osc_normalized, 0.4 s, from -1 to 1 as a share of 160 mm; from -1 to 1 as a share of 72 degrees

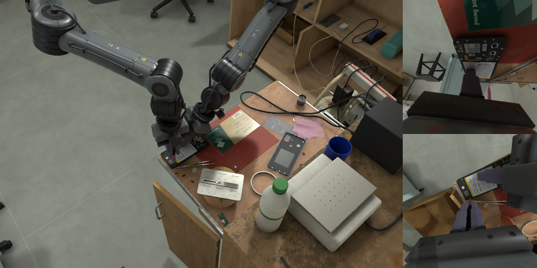R 552 10 835, 1 -1 -100, -13 99 -1, 11. L 489 50 775, 5 -56 -83, 100 9 0, 0. Camera 1135 -69 1696, -57 17 -80, 29 96 -1

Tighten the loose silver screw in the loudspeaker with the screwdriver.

[0.003, 0.000, 0.034, -0.003, 0.005, 0.374, 1.00, 0.000, 0.000, 0.000, 0.000, 0.000, 0.000, 0.94]
